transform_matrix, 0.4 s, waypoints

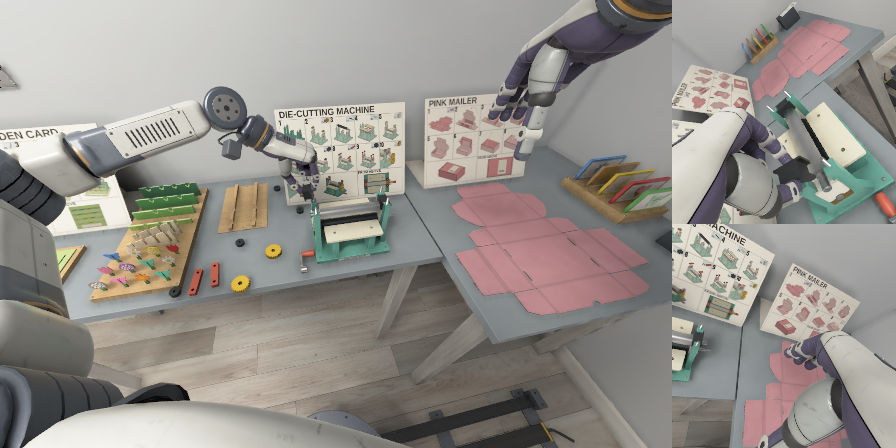R 480 -137 405, 0 0 -100, 100 0 0, 96, tips 15 -12 123, 21 106 124, 4 106 125, -13 107 122, -28 104 102. L 548 187 201, 7 -15 -99, -34 92 -17, 8, tips 15 -29 124, 17 -60 125, 7 -45 63, -10 -42 56, -22 -42 51. Base. Camera 128 18 544, 67 16 -72, 23 -97 0
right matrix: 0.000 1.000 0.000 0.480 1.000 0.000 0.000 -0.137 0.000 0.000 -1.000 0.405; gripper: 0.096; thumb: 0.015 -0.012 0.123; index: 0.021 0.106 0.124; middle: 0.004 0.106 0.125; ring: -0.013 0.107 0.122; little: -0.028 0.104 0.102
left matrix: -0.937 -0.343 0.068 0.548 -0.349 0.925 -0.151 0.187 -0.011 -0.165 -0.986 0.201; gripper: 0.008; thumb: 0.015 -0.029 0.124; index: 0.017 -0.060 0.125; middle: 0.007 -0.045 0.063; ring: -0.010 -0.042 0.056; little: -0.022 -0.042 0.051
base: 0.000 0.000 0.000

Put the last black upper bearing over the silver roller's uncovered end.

right matrix: 0.000 1.000 0.000 0.481 1.000 0.000 0.000 -0.137 0.000 0.000 -1.000 0.405
left matrix: -0.913 -0.400 0.081 0.544 -0.408 0.895 -0.179 0.177 0.000 -0.196 -0.981 0.195; gripper: 0.000; thumb: 0.017 -0.046 0.119; index: 0.019 -0.044 0.120; little: -0.021 -0.042 0.051
